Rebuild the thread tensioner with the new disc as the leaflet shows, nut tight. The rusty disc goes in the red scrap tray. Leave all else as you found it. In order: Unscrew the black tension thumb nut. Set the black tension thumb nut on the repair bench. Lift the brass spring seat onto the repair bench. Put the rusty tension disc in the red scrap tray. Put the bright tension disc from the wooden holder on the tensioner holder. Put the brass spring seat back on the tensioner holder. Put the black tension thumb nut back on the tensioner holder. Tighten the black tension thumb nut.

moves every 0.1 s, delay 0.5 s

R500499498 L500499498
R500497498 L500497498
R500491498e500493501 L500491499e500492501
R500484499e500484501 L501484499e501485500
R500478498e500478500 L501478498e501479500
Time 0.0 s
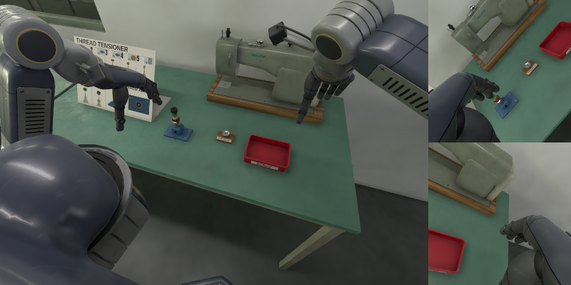C549 R555575347500600500556500583096t515488623i521606624m504606625r487607622l472604602e595539269 L453580343500600500444500417096t515512623i521394624m504394625r487393622l472396602e403592297

R501474498e499477500 L500474498e499475502
R501473498e499478500 L500472498e501476506
R500477499e499479501 L500476498e500478502
R500479499e499479501 L500479499e500479500
R500479498e500480500 L500479498e501480501
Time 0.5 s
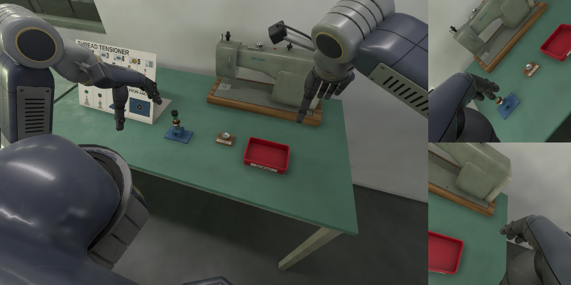C549 R555575347500600500556500583096t515488623i521606624m504606625r487607622l472604602e594540269 L453580343500600500444500417096t515512623i521394624m504394625r487393622l472396602e403593297

R500479498e500480500 L501479498e500480500
R501478498e500480501 L501478498e500479500
R501480498e500480501 L500480498e500480498
R500486498e501483500 L500486498e501486496
R500494498 L500494498
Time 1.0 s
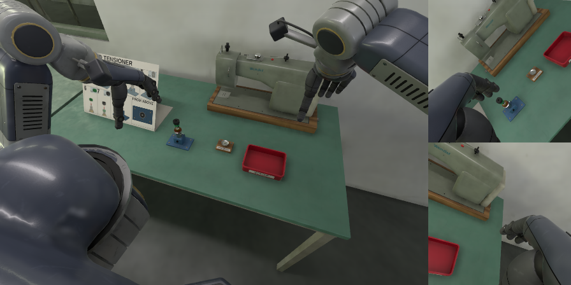C549 R555574347500600500556500583096t515488623i521606624m504606625r487607622l472604602e594539269 L453578343500600500444500417096t515512623i521394624m504394625r487393622l472396602e403591298

hold
hold
hold
hold
hold
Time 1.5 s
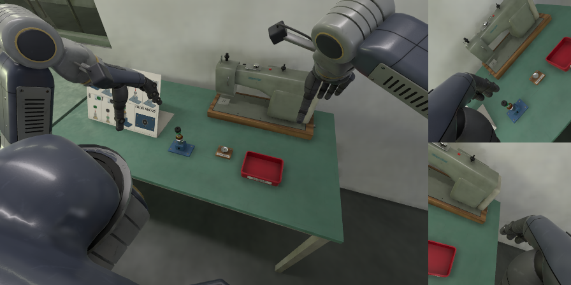C549 R555575347500600500556500583096t515488623i521606624m504606625r487607622l472604602e595539269 L453580343500600500444500417096t515512623i521394624m504394625r487393622l472396602e403592297

B500500493
B500500479
B500500463
B500500450
B500500440
B500500434
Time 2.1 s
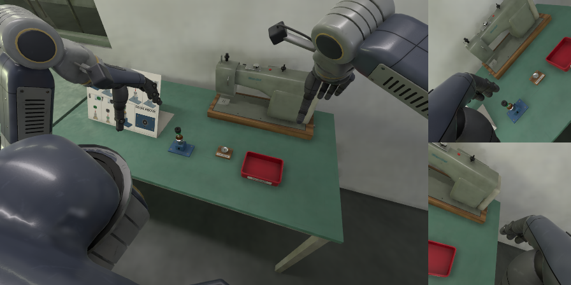C549 R555575347500600500556500583096t515488623i521606624m504606625r487607622l472604602e595538269 L453580343500600500444500417096t515512623i521394624m504394625r487393622l472396602e403592297

B500500431
B500500431
B500500436
B500500446
B500500458
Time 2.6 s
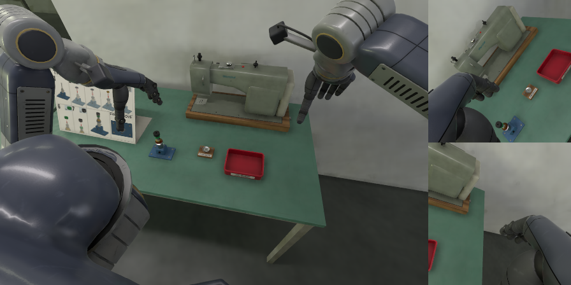C549 R555575347500600500556500583096t515488623i521606624m504606625r487607622l472604602e595538268 L454580343500600500444500417096t515512623i521394624m504394625r487393622l472396602e403592297

B500500472
B500500488
hold
hold
hold
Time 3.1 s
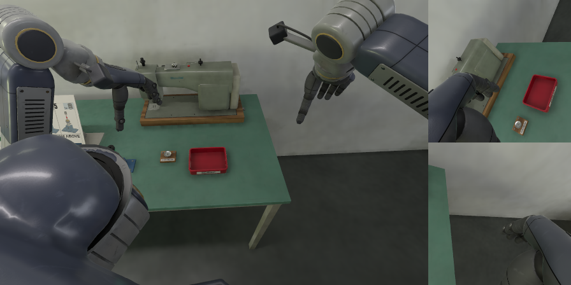C549 R555575347500600500556500583096t515488623i521606624m504606625r487607622l472604602e594538269 L453580343500600500444500417096t515512623i521394624m504394625r487393622l472396602e402592297

hold
hold
hold
Li501500500r500507501l500501500
Li502500500m501500500r500533498l502518507
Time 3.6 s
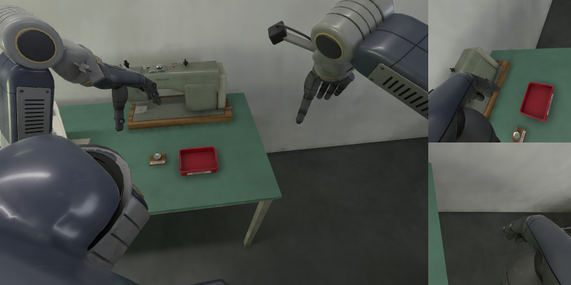C549 R555575347500600500556500583096t515488623i521606624m504606625r487607622l472604602e595538269 L453580343500600500444500417096t515512623i521394624m504394625r487393622l472396602e403592297

Lm502500500r502561474l505549500
Li502500500r502555453l507562474
Lr504531452l505544455
Lr502507473l503515461
Ll501500480
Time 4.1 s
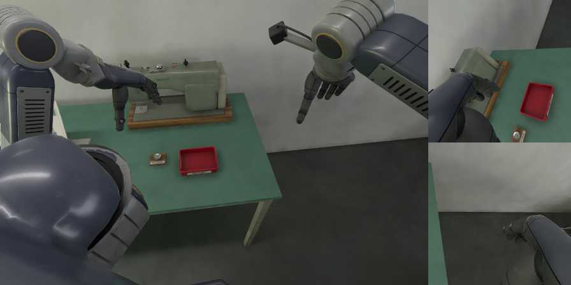C549 R555575347500600500556500583096t515488623i521606624m504606625r487607622l472604602e594538269 L453580343500600500444500417096t515512623i521394624m504394625r487395622l472396602e403592297

Lr500500495
L495503500500498500500t500493501i500510501m500508500r500499495l501500496e498501493
L485511503500494500500t500488501i500515501m500512500l500500498e493503478
L475519507500491500500t500487501i500513500m500512500e490506465
L466526510501490500500t500487500i500509500m500512500e496514464
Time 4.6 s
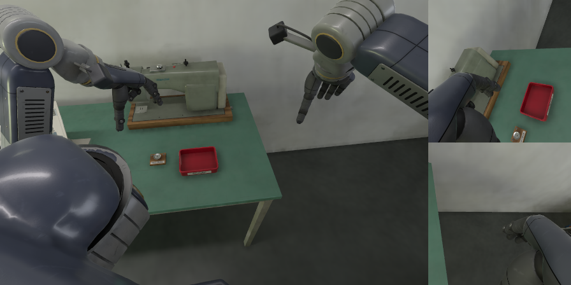C549 R555575347500600500556500583096t515488623i521606624m504606625r487607622l472604602e595538269 L453580343500600500444500417096t515512623i524395624m506394625r490460572l478462567e403592297

L460530512501490500500t500494500m500505500e505522469
L459531513500490500500t500495500m500505500e509523475
L460531513500490500500t500496500i500502500m500501500e511520480
L460531513501490501500t500490500i500505500m500504500r500500498l500500498e511518483
L460531513501490501500t500498500i500501500m500501500r499500500l501500500e511515486
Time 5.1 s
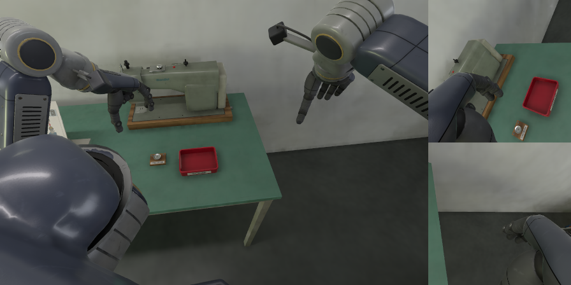C549 R555575347500600500556500583096t515488623i521606624m504606625r487607622l472604602e594538269 L447585345500600499451499413079t515501624i524409625m506405625r490459566l479461560e400593288

L460531513501490501500t500502500i500499500m500501500r500500501l500500501e510513490
L459531513500489501500l500500501e508510493
L459531513500489500500e507508496
L460530513501490500500e506507498
L460530513501490501500e504505501
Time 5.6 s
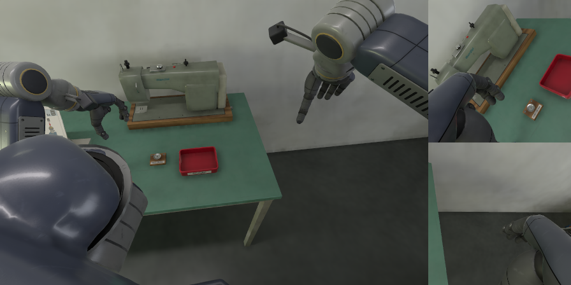C549 R555575347500600500556500583096t515488623i521606624m504606625r487607622l472604602e595538269 L425602353501600499468500405062t515491624i524415626m506412625r490459565l479461559e405604275

L462529513501490501500
R500499498 L466526512501490501500
L475519508501492501500
L488508503501496501500
hold
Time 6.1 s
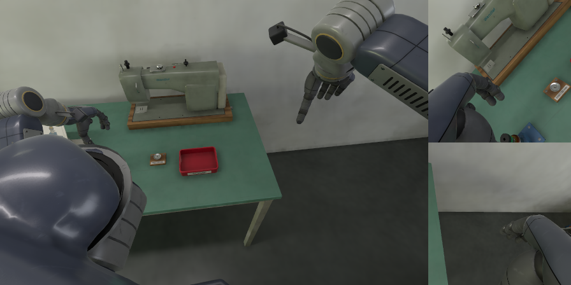C549 R555575347500600500556500583096t515488623i521606624m504606625r487607622l472604602e595538269 L402620360501600499487500401064t515492624i524414626m506413625r490459566l479461560e409609271

L501497499500499500500
hold
hold
L500501499501508500500t500492500i500507500m500508500
L500502500501516500500t500488500i500511500m500512500
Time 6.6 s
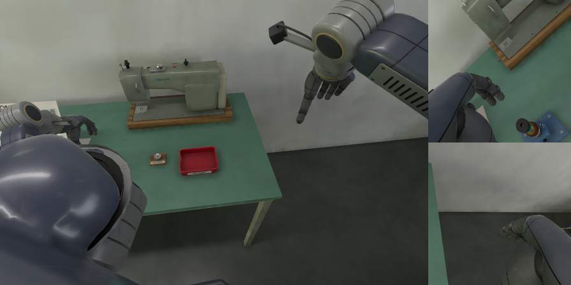C549 R555575347500600500556500583096t515488623i521606624m504606625r487607622l472604602e595538269 L387632365500600500502500400064t515492624i524414626m506413625r490459566l479461560e410610272

L500503499500519500500t500499500i500503500m500505500
L500503499500519500500t501488499i499505500m500505499r500500499l500500499e495493509
L500504500500519500500t500499500i500504500m500503500r499500500l501500500
L501505500500519500500t500497500
L500506499500519500500t500490498i500507499m500506499r500500499
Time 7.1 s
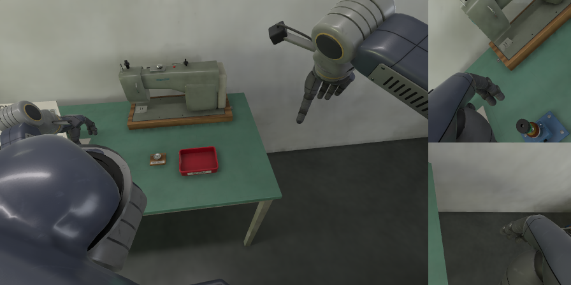C549 R555575347500600500556500583096t515488623i521606624m504606625r487607622l472604602e595538269 L387632365500600500498500400061t515491624i524415626m506415625r490459566l479461560e409610273

L500507499500519500500t502473493i499513497m500513496r500500497l500500498
L500506499500518500500t500501500i500499500m501500500r501500500l500501500
L500506500500518500500r500500501l500500501
L500505500500519500500
L500504499500519500500m500497501
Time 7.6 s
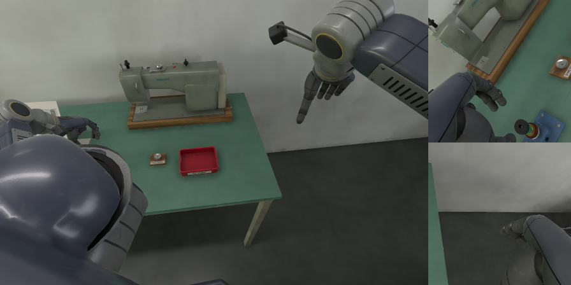C549 R555575347500600500556500583096t515488623i521606624m504606625r487607622l472604602e595538269 L387635366500600500462500407041t515481624i524425626m506425625r490460566l479461559e406605277

L500504499501519500500
L500503499501519500500
L500502499500518500500
L500501499500517500500
L501500499500511500500
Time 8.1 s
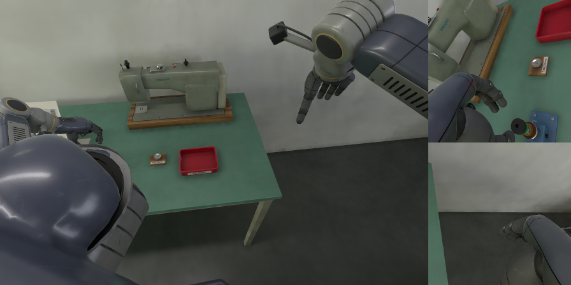C549 R555575347500600500556500583096t515488623i521606624m504606625r487607622l472604602e595538269 L387639367500600500432500427037t515479624i524426625m507427625r490460566l479461560e403599284

hold
hold
hold
hold
hold
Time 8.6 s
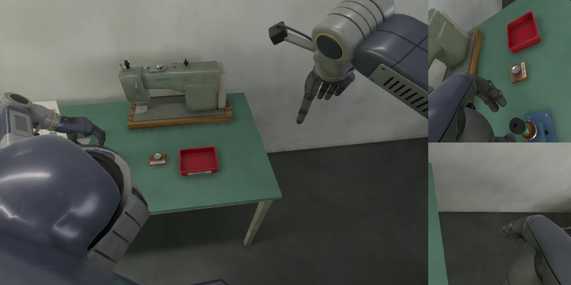C549 R555575347500600500556500583096t515488623i521606624m504606625r487607622l472604602e595538269 L387641367500600500411500454040t515481624i524426625m507426625r490460566l479461560e402592294

L500499497
hold
hold
hold
L500510499
L499522499t500496500i500504500m500505500
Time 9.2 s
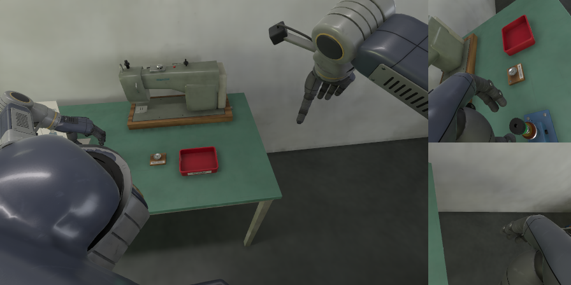C549 R555575347500600500556500583096t515488623i521606624m504606625r487607622l472604602e595538269 L387641367500600500410500457040t515481624i524426625m507426625r490460566l479461560e402591295

L500526499t500488500i500512500m500512500
L500523499i500512500m500513500
L500513499t500489500i500511500m500508500
Lt500502500i500503500m500501499
Lt501494498i499504499m500504498r500500499l500500499
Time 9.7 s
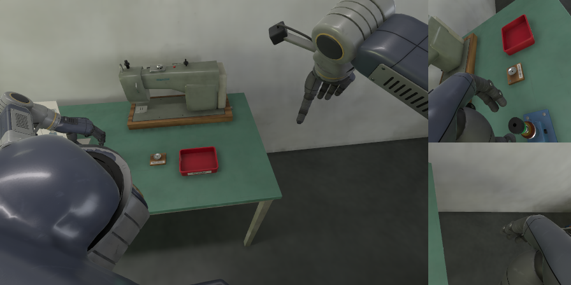C549 R555575347500600500556500583096t515488623i521606624m504606625r487607622l472604602e595538269 L387642366500600500410500457040t515481624i524426625m507426625r490460566l479461560e402591295

Lt501485495i498507497m499509496r500500497l500500497
L500500498500497500500t502478492i498510496m499512495l501500497
L500500498500479501500t502479493r500500497e502521477
L500500498500461501500t503479493i498511496m500512495r500500497l501499497
L500500497500451500500
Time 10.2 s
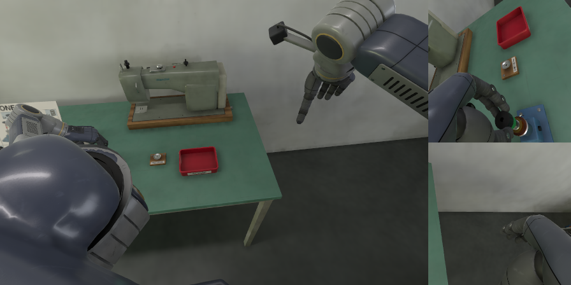C549 R555575347500600500556500583096t515488623i521606624m504606625r487607622l472604602e595538268 L386652367500600500410500457020t515472625i524437626m507436626r490460566l479461560e403593297

L500500497500447500500r500500497l500500498e521536458
L500500498500445500500r500500497l500500498
L501499498501445500500e529531476
L501499498501446500500r500499497l500499498
L501499498500447500500e528522498
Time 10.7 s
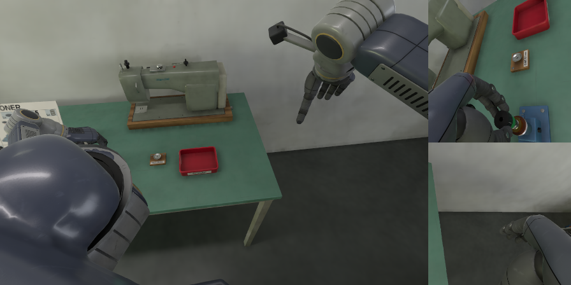C549 R555575347500600500556500583096t515488623i521606624m504606625r487607622l472604602e595538268 L386652366499600500426499433017t515470624i524438625m506437625r490460562l479461556e405601287

L501499498500447500500
L501499498500447500500r499499499l500499499
L501499498500447501500e512504525
L501499498499447501500
L502500499499447500500t501479493r500498499e487484536
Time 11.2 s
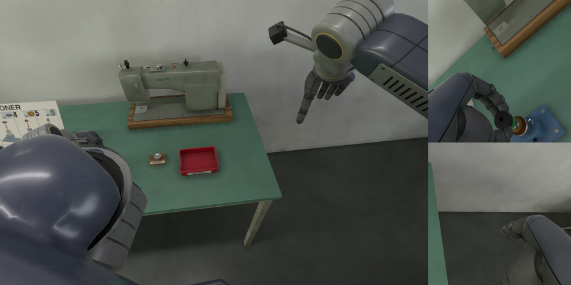C549 R555575347500600500556500583096t515488623i521606624m504606625r487607622l472604602e595538269 L386652367500600500517500402017t515470624i524438625m507437625r490460558l479460553e418618271

L502500499500446500500e474471540
L501500498500445500500e476465546
L501499498499446500500t502480494m499511496e486464550
L501499499499459500500t501490497i499505498m500505498
L501499499499478500500t499500500i500499500m500499500
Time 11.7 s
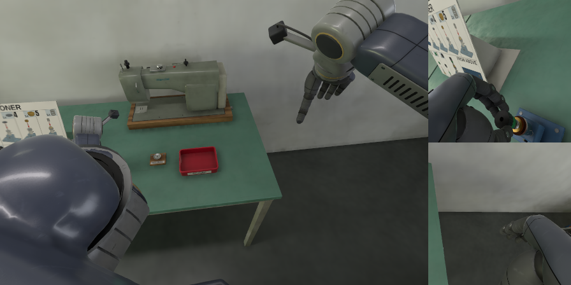C549 R555575347500600500556500583096t515488623i521606624m504606625r487607622l472604602e595538269 L386652367500600500592500460017t516470624i524437625m507437625r490458556l478458551e426622281

L501499498500506500500t500502500i500498500m500498500
L500499498500534500500t500503500i500498500m500498500
L500499497500549500500t500504500i500497500m500497500
L500499498500553500500t500505500i500495500m500495500r500501502l500501502
L501499499501554499500t500503500r500503504l501502503
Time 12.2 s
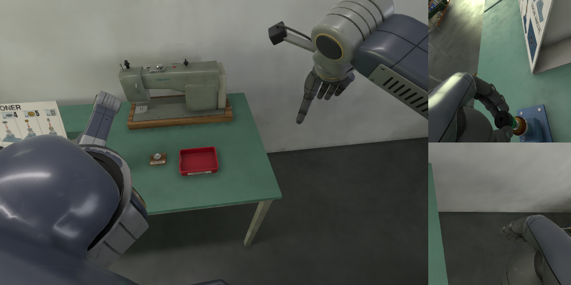C549 R555575347500600500556500583096t515488623i521606624m504606625r487607622l472604602e595538268 L387652367500600500586500551018t515470624i524437625m506437625r490457556l478458551e417607302

L501499499501554499500r500501504l501503504
L500498498501553500500r500501506l501501505
L500498498501553500500r500501505
L499498498501550500500r500501505l500500503
L498499498501545500500r500500502
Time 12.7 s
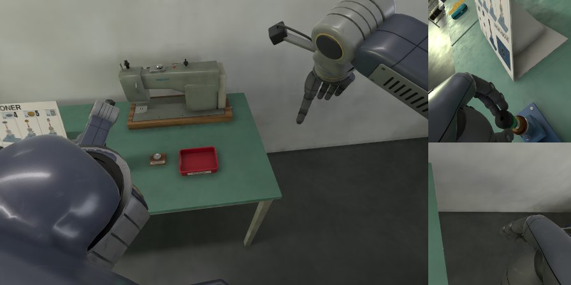C549 R555575347500600500556500583096t515488623i521606624m504606625r487607622l472604602e595538269 L386652367500600499600500496027t515475624i524432625m506432625r490457556l478459552e413611287

L498499499500541499500r500500502l500500502
L498498499500540499500
L499498499501541499500
L499498500501542499500e494491521
L498497500501544500500e499498534
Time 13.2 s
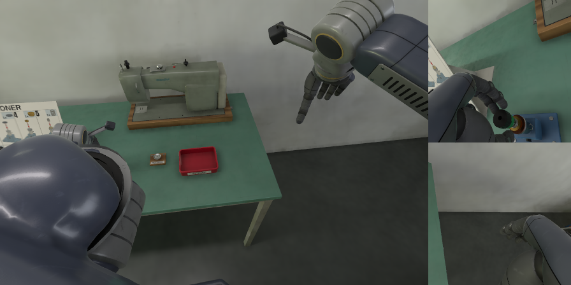C549 R555575347500600500556500583096t515488623i521606624m504606625r487607622l472604602e595538269 L387652366500600499551499414031t515476624i524430625m506430625r490460564l479461558e407607266

L499498500501546500500t500496500i500505500m500505500e503499544
L500499499500549500500t500489500i500512500m500512500
L501499499500548500500
L500498499500534500500t500498499i499500499m500501498r500500499l500500499
L500499498500514500500t501491497i499501498m500502497r500500497l501500497e505495522
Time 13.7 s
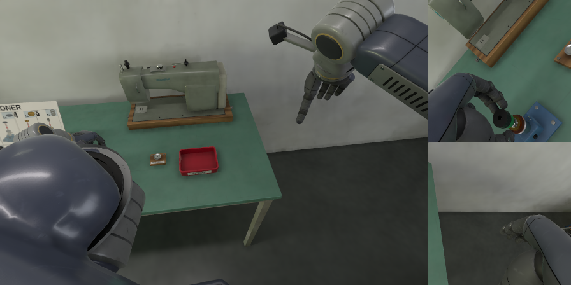C549 R555575347500600500556500583096t515488623i521606624m504606625r487607622l472604602e595539269 L386652366500600499475499403031t515476624i524430625m506430625r490460566l478461560e400598268

L500499497500487500500t501482493i498505497m500505496
L500499497500465500500t501481493i499508497m499507496r500500497
L501498497500453501500t502480493i499511497m499510496r500500497l501500497
L501498498500448501500t502482494e513531453
L501498499501448500500i498511497m500511497r500500497
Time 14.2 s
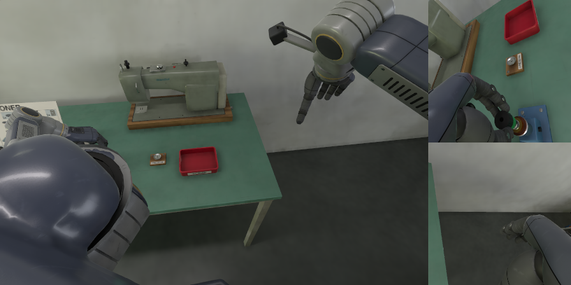C549 R555576347500600500556500583096t515488623i521606624m504606625r487607622l472604602e595539268 L386652366500600500413500452020t515471625i524437626m506437626r490460566l478461560e400590292

L501498499501450500500r500500497l500500498e519525473
L501498499500452500500l500500498
L501498499501453500500e519520494
L501498499501453501500r500499498l500499498
L501498499500451501500
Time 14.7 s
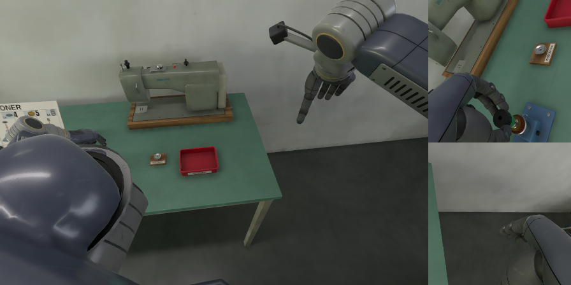C549 R555575347500600500556500583096t515488623i521606624m504606625r487607622l472604602e595538269 L387652366500600499456499410017t514468623i524436625m506435624r490460561l479461555e404602275

L501498499500449501500e516512526
L500498499500447501500r499499499l500499499
L500498499499446501500
L500498499499446500500
L500498499500446500500r500498499l500499500
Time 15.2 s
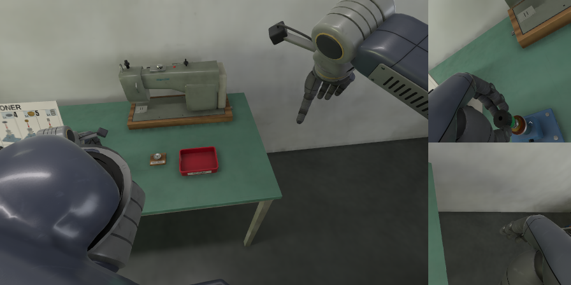C549 R555575347500600500556500583096t515488623i521606624m504606625r487607622l472604602e595538269 L387652366501600500544500410018t515468623i524436625m506436625r490460558l479460553e414614267

L500498499500446501500e495475552
L500498499499450501500e493469548
L500498498499468500500
hold
hold
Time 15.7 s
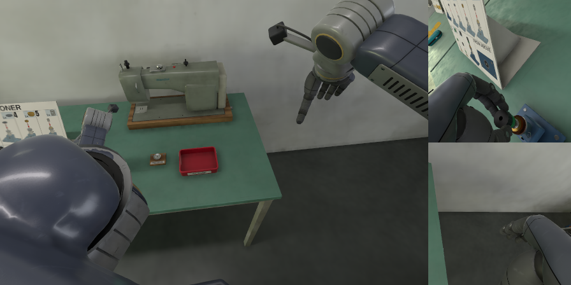C549 R555575347500600500556500583096t515488623i521606624m504606625r487607622l472604602e595538268 L387652367501600500599499487018t515469623i524436625m506436625r490459556l478459551e419616285

hold
hold
L500498498500498500500t500485496i499507498m500507498
L500498498500499500500t500495499i500503499m500502499
L500498498501519500500t500501500i500499500m500499500
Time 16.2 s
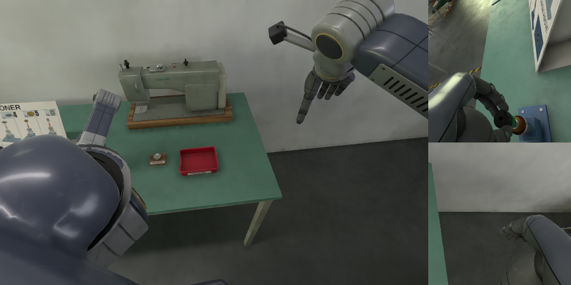C549 R555575347500600500556500583096t515488623i521606624m504606625r487607622l472604602e595538268 L387652366500600500584500554018t515469623i524436625m506436625r490457556l478458551e417606303

L500498498501542500500t500502500i500498500m500498500
L500498497500552500500t500503500i500496500m500497500
L500499497500553500500t500503500i500496500m500496500
L500500498501553500500i500498500
L501500499501553500500t500502500i500499500m500497500r500501502l500501501
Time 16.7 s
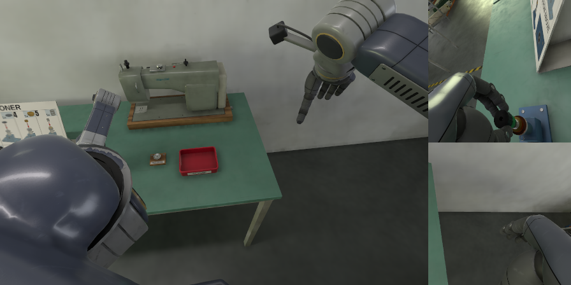C549 R555575347500600500556500583096t515488623i521606624m504606625r487607622l472604602e595538268 L387652367500600499584500555018t515470624i524436625m506436625r490457556l478458551e417606303

L501499499500554500500i500499500r500502506l501502505
L500499499500553500500t499502500r500501504l500501503
L500499499501549499500r500503504l501502505
L499499499501545499500r500502504l500501504
L498498499501542499500e486481498
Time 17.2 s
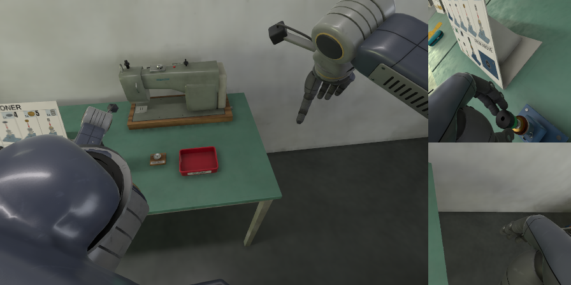C549 R555575347500600500556500583096t515488623i521606624m504606625r487607622l472604602e595538269 L386652366500600500595500468027t516474624i524432625m506432625r490457556l478458551e412611279

L498498499501541499500i500499500
L499498500501541499500r500500502l501500501
L499498500500544499500r500499501l501500501e496493529
L499498500500547500500i500501500m500502500r500499502e502499541
L500499499501549500500t500491500i500509500m500510500r500499501e502493549
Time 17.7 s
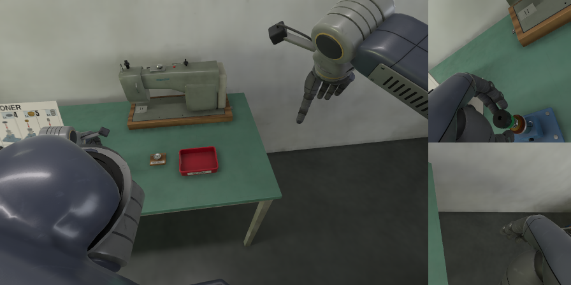C549 R555575347500600500556500583096t515488623i521606624m504606625r487607622l472604602e595538269 L387652366499600499529499404031t515476624i524431625m506430625r490461562l478461557e404603264

L501500499501550499500t500489500i500511500m500511500
L501498499501540499500m500502500
L500498498500524500500t500500499i499499499m500500498
L500499497500499501500t501492497i499500498m500502497r500500497l500500498e502504501
L500500497499472501500i499502499m500504498e501522468
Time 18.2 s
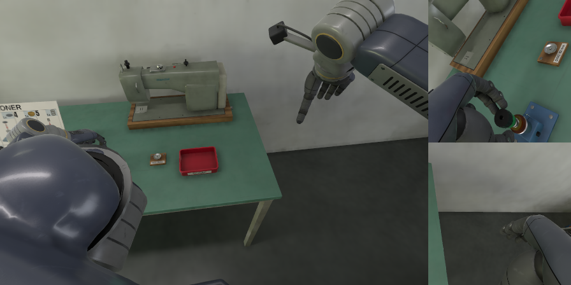C549 R555575347500600500556500583096t515488623i521606624m504606625r487607622l472604602e595538269 L386652366499600499450499413031t515476624i524430625m506430625r490460565l479461559e401598276

L500499497500456501500i499502499r500500497l501500497
L500499497500449500500t502489497i499506499m500507499r500500497
L501499498500448500500t502488497i499507498m500508498r500500497l501499498e516530458
L501499498500450500500t502487496i499508498m500509497r500500497l500500498
L501499499501451500500r500500497l500500498e520524479
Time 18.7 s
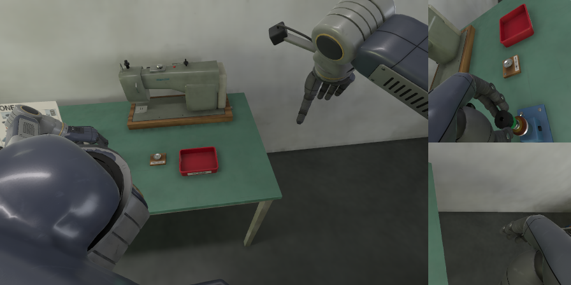C549 R555575347500600500556500583096t515488623i521606624m504606625r487607622l472604602e595538268 L386652366500600500413500451020t515471624i524435625m506436625r490460565l479461559e401591292

L501499499501452501500l500500498
L501498499501453501500r500499497l500499498e520520500
L501498499500452500500l500499498
L501499499500449500500
L501499499500447501500
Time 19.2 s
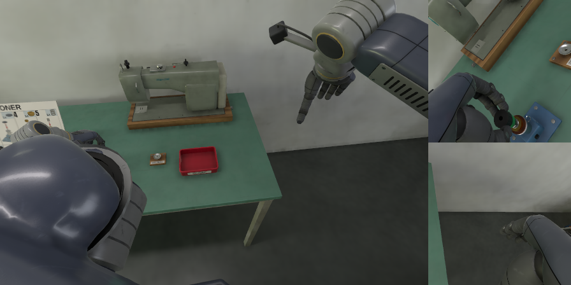C549 R555575347500600500556500583096t515488623i521606624m504606625r487607622l472604602e595538269 L386652366500600499484499401018t514469623i524436625m506436625r490460561l479460555e407606269

L500498499500446501500r499499499l500499499e509502539
L500498499499446501500
L500499499499446501500
L500499499499446501500r500498499e496478551
L500498499500446500500r500499500e492469551
